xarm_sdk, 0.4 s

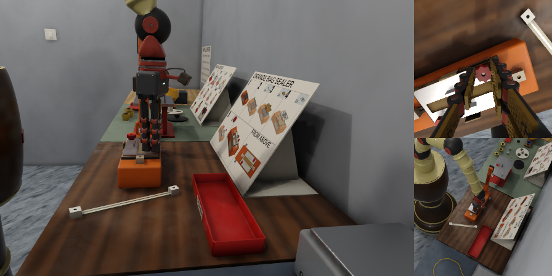R 491 -241 92, 0 0 -100, -66 -75 0, 23. Base. Camera 242 -908 312, 50 82 -28, 86 -51 5
arm.set_servo_cartesian([491.4, -241.4, 91.5, -179.9, -0.1, -41.4])
arm.set_gripper_position(150)
base.move(0.0, 0.0, 0.0)

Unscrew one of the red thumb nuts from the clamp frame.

arm.set_servo_cartesian([490.5, -241.1, 91.7, -179.9, 0.1, -42.6])
arm.set_gripper_position(247)
